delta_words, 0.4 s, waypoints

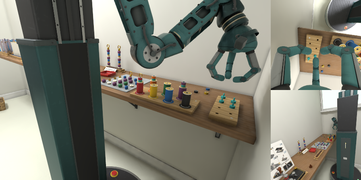R 296 134 448, 3 100 0, -53 2 85, 27, tips 0 -22 136, 19 11 136, -19 11 136. Base. Camera 278, 1 36 93, 100 -3 0

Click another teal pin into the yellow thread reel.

R right 68 down 41 away 51 ccw 12 tipright 1t500500500i500499500m500500500 B500500500
